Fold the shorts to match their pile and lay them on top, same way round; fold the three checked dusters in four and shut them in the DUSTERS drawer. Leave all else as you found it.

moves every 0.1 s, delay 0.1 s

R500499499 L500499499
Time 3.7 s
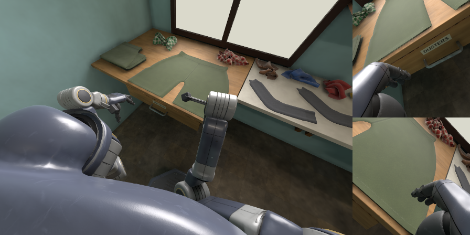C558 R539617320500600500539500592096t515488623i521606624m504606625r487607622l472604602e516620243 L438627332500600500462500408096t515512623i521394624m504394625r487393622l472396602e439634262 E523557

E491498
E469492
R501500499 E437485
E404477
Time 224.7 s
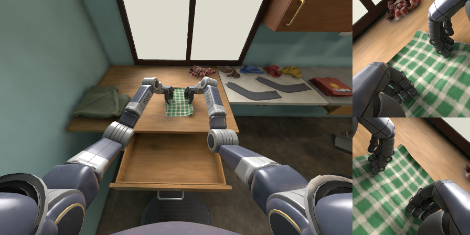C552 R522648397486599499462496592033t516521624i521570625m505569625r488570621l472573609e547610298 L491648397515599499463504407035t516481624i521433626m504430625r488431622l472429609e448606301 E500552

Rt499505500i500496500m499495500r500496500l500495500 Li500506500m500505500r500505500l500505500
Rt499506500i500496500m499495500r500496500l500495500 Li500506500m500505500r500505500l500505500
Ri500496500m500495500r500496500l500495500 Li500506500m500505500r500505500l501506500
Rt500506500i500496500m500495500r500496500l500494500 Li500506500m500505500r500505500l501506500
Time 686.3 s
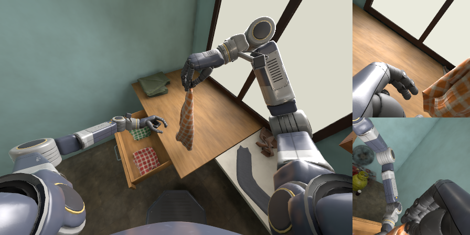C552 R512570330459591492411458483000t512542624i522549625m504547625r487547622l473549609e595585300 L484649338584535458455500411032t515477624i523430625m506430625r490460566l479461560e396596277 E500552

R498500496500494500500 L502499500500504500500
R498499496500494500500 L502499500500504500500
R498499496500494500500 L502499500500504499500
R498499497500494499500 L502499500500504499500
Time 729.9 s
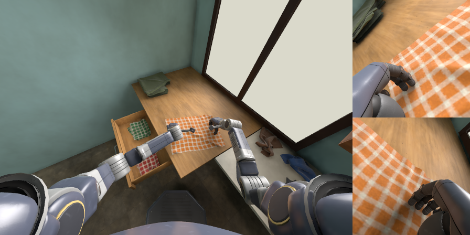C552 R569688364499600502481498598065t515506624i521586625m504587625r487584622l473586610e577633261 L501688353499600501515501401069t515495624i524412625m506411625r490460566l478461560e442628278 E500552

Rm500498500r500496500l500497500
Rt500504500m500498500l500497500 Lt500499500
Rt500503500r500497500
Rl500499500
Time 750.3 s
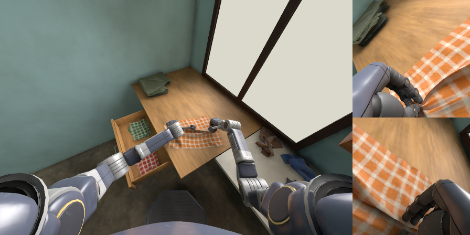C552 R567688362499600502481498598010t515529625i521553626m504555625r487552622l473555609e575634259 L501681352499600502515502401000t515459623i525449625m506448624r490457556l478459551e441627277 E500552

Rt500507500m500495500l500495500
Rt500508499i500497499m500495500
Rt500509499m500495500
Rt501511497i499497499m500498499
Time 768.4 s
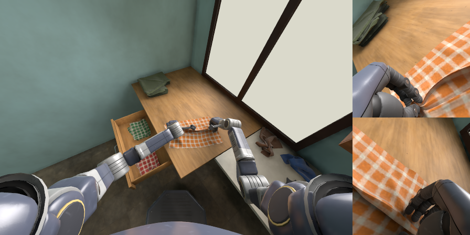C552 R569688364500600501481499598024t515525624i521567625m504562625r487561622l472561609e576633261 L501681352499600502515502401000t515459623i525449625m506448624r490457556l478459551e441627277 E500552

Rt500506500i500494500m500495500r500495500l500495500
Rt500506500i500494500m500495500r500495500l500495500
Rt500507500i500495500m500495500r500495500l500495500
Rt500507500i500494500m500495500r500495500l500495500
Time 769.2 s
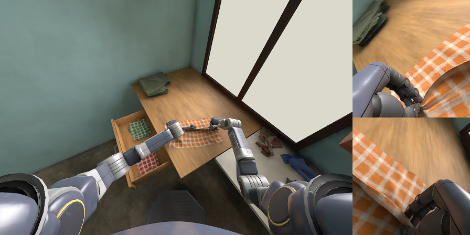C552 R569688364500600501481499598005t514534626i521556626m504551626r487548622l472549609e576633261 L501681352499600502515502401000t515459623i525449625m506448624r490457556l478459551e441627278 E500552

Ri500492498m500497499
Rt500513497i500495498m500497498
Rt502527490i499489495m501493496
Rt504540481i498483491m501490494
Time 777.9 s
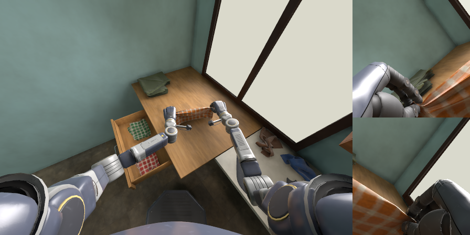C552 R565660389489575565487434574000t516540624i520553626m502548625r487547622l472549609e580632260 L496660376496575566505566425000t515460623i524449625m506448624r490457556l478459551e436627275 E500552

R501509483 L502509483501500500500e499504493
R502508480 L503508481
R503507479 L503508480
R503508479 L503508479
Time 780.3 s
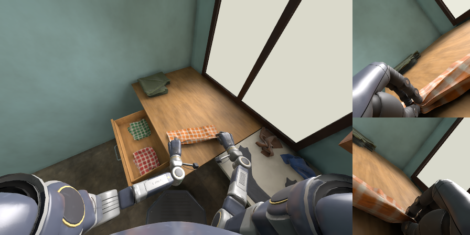C552 R573684344489578561486438577000t516540624i520553626m502548625r487547622l472549609e546638232 L504684331496579562505562422000t515460623i524449625m506448624r490457556l478459551e439638246 E500552

L500502496
hold
hold
hold
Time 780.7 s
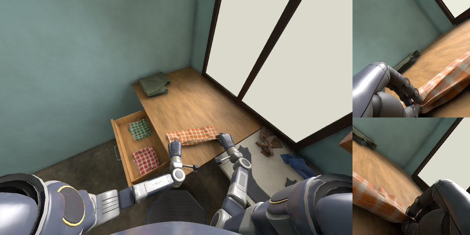C552 R573685342489579561486438577000t516540624i520553626m502548625r487547622l472549609e545638231 L504685330496579561505562421000t515460623i524449625m506448624r490457556l478459551e439638246 E500552

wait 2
Rt504535481i499480490m503490494r500501500l500501500 Lt505469484i494517492m498516491
R500500499t502522490i500490495m502498497r500507501l499506501 L500499498499500500500t503481491i497507496m499507495r500501502l501500501
R500500498499500500500t500499498i500505499m501511500r500517502l499513501 Lt501502500i499493500m500493500r500501504l501502506
Rt499486501i500513500m500517500r500517500l500518500 Lt500513502i499484501m500485501r500501506l501502507
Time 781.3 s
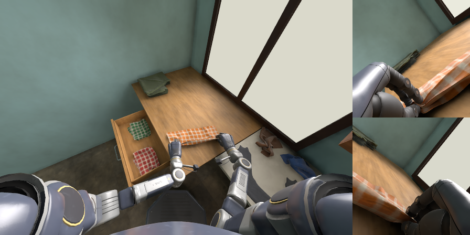C552 R573685342489579561486438577000t516541624i521553626m503549626r487549622l472550609e545638231 L504685330496579561505561421000t515460623i525450625m506448624r490458556l478459551e439638246 E500552

R499499499499500500500t499483501i499514499m501517500r501511499l500513500 L499500499499500500500t500517502i499484500m500484501r500501505
Rt499485501m501512500r501507499 Li499488500r500500502l500501504
R500500498499500499500t500494500i500504500m501505500l501504500 L500499499499500499500t500506500i499496500m500496500r500500502l500500502
Rt500499500m500501500r500503500 L500499498r500500502
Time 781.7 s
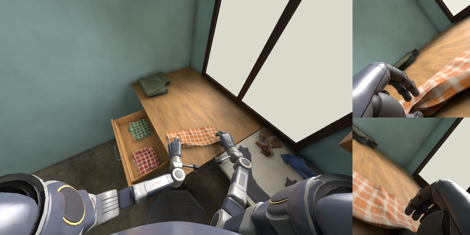C552 R573685342489580560486439578025t515527624i521567625m504567625r488565622l472567610e545638231 L504685330496580560505560420026t515473624i524433625m506432625r490459563l478461558e438638246 E500552

R500499498499500500500m500499500 L500500498499500500500t500499500i500501500m500501500
Lm500501500r500500502
hold
Lr500501501
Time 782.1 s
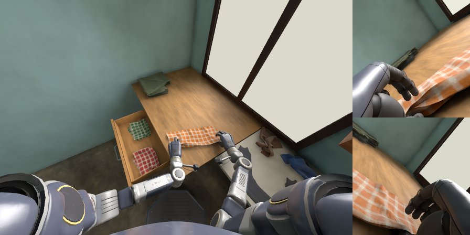C552 R574685342490581558486441579027t515526624i521568625m504567625r488568622l473569610e544638231 L504685329496581559506559419027t515474624i523432625m506432625r490459565l478461560e438638247 E500552

Lr500501501
hold
R499500499499500500500
R500500498498500500500 L500499497498500500500
R500499495496500499500e495499501 L500499495496500500500
R500499493494500499500e493499501 L500500493493500500500
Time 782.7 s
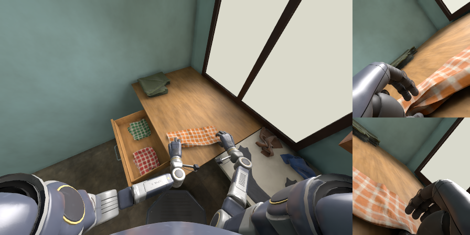C552 R574685341490582556486443581026t515526624i521568625m504567625r488568622l473569610e544638231 L504685328496582557506557418026t515474624i523432625m506432625r490460566l478461560e438638247 E500552

R501500491492500499500 L501500491491500499500
R502500490491500498500 L502499490491500499500
R502499490491500498500 L501500490492500500500
R501499490493500499500 L501500490493500500500
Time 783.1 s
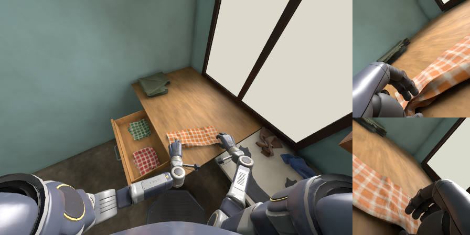C552 R574686337492589546485454587026t515526624i521568625m504567625r488568622l473569610e542637231 L505686324497589546506546411026t515474624i523432625m506432625r490460566l478461560e437637247 E500552

R501500489494500499500 L502500489494500499500
R501500488496500499500 L502499488496500499500
R502499488497500499500 L501499488497500500500
R502499487497500500500 L501499487497500500500
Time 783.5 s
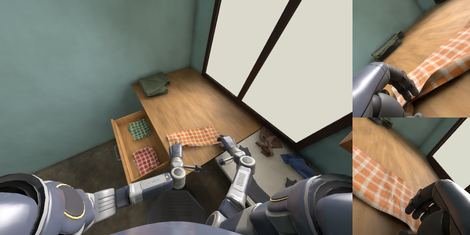C552 R575686332494592538484461591026t515526624i521568625m504567625r488568622l473569610e539637230 L506686319498592539506539408026t515474624i523432625m506432625r490460566l478461560e435637248 E500552

R502499487498500500500 L501500487497500500500
R501500487498500500500 L502500488498500500500
R502498488497500499500 L502498488498500500500
R501491492497500499500 L502491491497500500500
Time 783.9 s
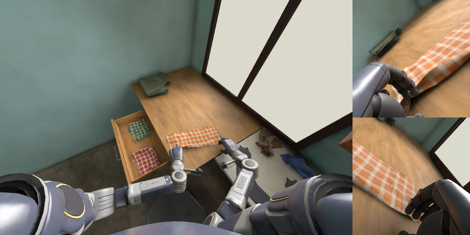C552 R576686326494594535484465592026t515526624i521568625m504567625r488568622l473569610e536636229 L507686314498594535506535407026t515474624i523432625m506432625r490460566l478461560e434636249 E500552

R501484496496500499500 L501484496496500500500
R500482497496500500500 L500482498495500500500
R500481498496500500500 L499481498496500500500
R500479502496500499500 L498479501496500499500
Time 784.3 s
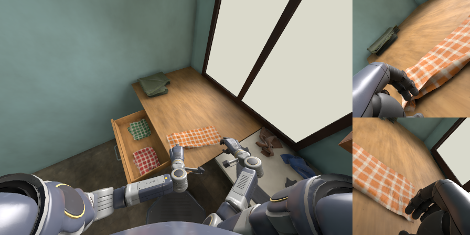C552 R577679324495595529484470594026t515526624i521568625m504567625r488568622l473569610e536635229 L507679312498596529506529405026t515474624i523432625m506432625r490460566l478461560e434636249 E500552

R500477507495500499500 L497477506495500500500
R501476509495500499500 L496476509495500500500e513504485
R501476510495500499500 L496476509495500499500
R501475511495500499500 L496476510495500499500
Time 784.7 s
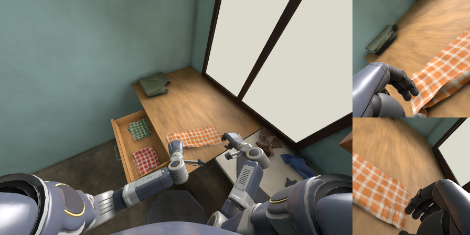C552 R577669327497598522484478596026t515526624i521568625m504567625r488568622l473569610e541637230 L506669315499598522507522403026t515474624i523432625m506432625r490460566l478461560e437637245 E500552

R501476510495500499500 L496477509495500500500
R501481508496500500500 L496482506496500501500
R501487505497500500500 L497487504498500500500
R500492502 L498492503
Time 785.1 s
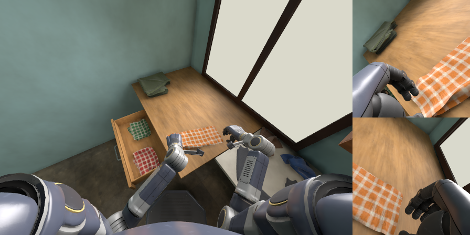C552 R577660331497599515483485597026t515526624i521568625m504567625r488568622l473569610e551639234 L504660318499599514507514401026t515474624i523432625m506432625r490460566l478461560e455638229 E500552

L498497501500500500500
R498499500
hold
hold
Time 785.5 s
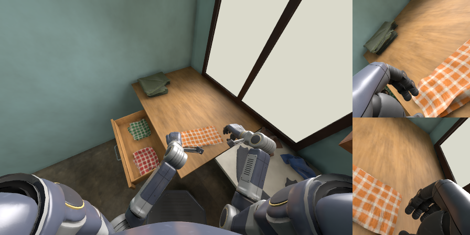C552 R577659332498599514483486598026t515526624i521568625m504567625r488568622l473569610e554639235 L504659319499599514507514401026t515474624i523432625m506432625r490460566l478461560e459638227 E500552

hold
L500500499
L500500499
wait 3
L499502498500501501500
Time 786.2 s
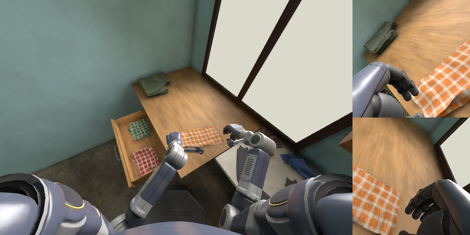C552 R577659332498599514483486598026t515526624i521568625m504567625r488568622l473569610e554639235 L504659319499599514507514401026t515474624i523432625m506432625r490460566l478461560e459638227 E500552

L498506498499503503500
L496511498498506505500
L493514498497508506500e488502506
L491517499496510507500e485502509
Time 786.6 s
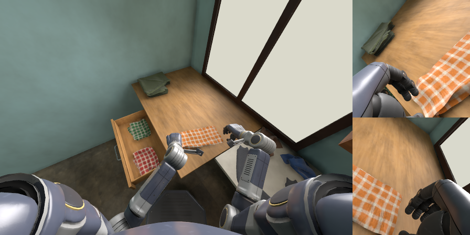C552 R577659332498599514483486598026t515526624i521568625m504567625r488568622l473569610e554639235 L503662318495599512501512401026t515474624i523432625m506432625r490460566l478461560e456638229 E500552

L490519500495512509500e480501514
L487520502495513510500e477501518
L485519505495515511500e476500522
L485516509495516512500e475498527
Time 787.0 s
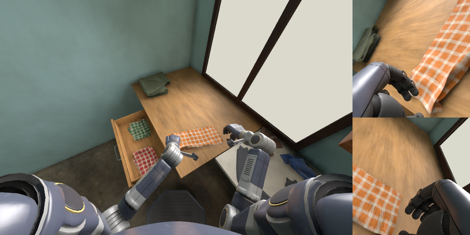C552 R577659332498599514483486598026t515526624i521568625m504567625r488568622l473569610e554639235 L498671319484598507483504402026t515474624i523432625m506432625r490460566l478461560e448639235 E500552

L485512514496517512500e476496532
L485508518496518512500e477494536
L487504521495519511500e479490541
L491501522493521511500e484486545
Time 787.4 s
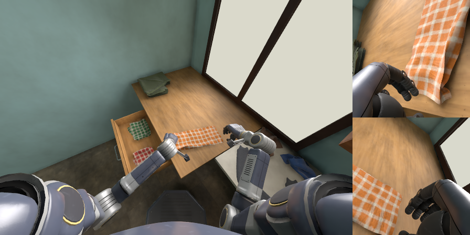C552 R577659332498599514483486598026t515526624i521568625m504567625r488568622l473569610e554639235 L491676325467594507458491410026t515474624i523432625m506432625r490460566l478461560e437637248 E500552

L495499520490524512500e490483547
L501499516487525511500e496481547
L506498513485525508500e501480545
L510496509484525506500
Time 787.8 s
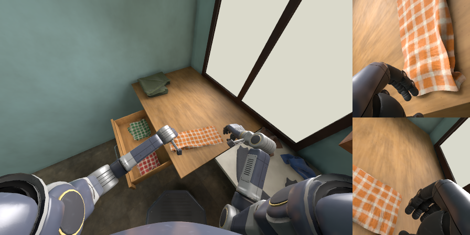C552 R577659332498599514483486598026t515526624i521568625m504567625r488568622l473569610e554639235 L488677334453588507433469433026t515474624i523432625m506432625r490460566l478461560e432630269 E500552

L515491507485525503500
L521486507486525499500
L526481507487523495500e514475533
L531479507489521492500e516474530
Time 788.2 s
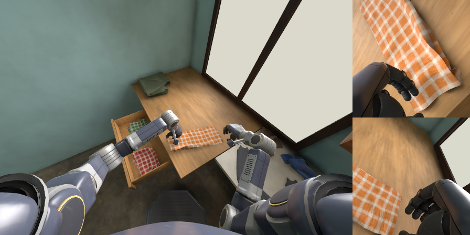C552 R577659332498599514483486598026t515526624i521568625m504567625r488568622l473569610e554639235 L495673338451587506416454472026t515474624i523432625m506432625r490460566l478461560e436620286 E500552

L536480508491516488500e518477525
L540485511493509485500e517480520
L540491516496500482500e515484515
L535496521499492481500e510488510
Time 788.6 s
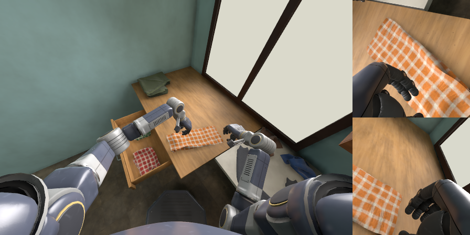C552 R577659332498599514483486598026t515526624i521568625m504567625r488568622l473569610e554639235 L512665343467594503406467500026t515474624i523432625m506432625r490460566l478461560e443609297 E500552

L527500523500488484500e508492506
L520501523500487487500e508494504
L514500521501488489500e505496503
L509500517502490491500e502497502
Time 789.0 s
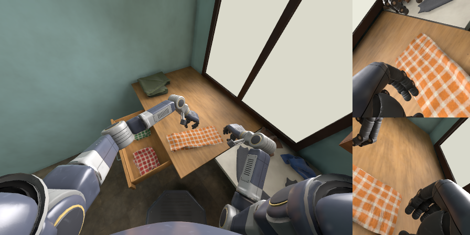C552 R577659332498599514483486598026t515526624i521568625m504567625r488568622l473569610e554639235 L526664353490600499401490486026t515474624i523432625m506432625r490460566l478461560e448605301 E500552

L506499514501492493500e502498501
L503499509501494495500e502499501
L501499504
hold
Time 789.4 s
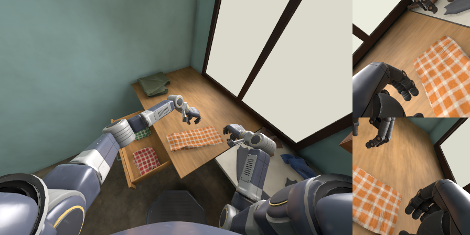C552 R577659331498599514483486598026t515526624i521568625m504567625r488568622l473569610e554639235 L530664360501600500403501474026t515474624i523432625m506432625r490460566l478461560e448604302 E500552

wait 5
L499499499
hold
hold
R497499499500496500500t500494500i500506500m500507500r500506500l500507500 Lt500506500i500494500m500494500
R495498499500492500500t500486500i500514500m500515500r500515500l500512500 L499500499t500515500i500485500m500485500
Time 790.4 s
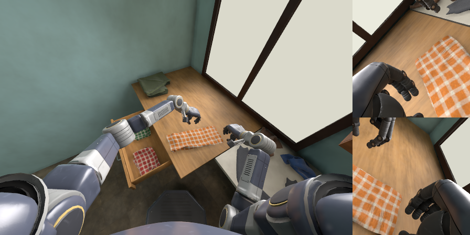C552 R577659331498599514483486598026t515526624i521568625m504567625r488568622l473569610e554639235 L530664360501600500404501473026t515474624i523432625m506432625r490460566l478461560e448604302 E500552

R493497498499488499500t500481500i500519500m500517500r500515500l500518499 L499501499t500519500i500481500m500481500
R491496498499485499500m500514500r500513500
R490496498499483499500r500508500 L500501499
R490496498499483499500
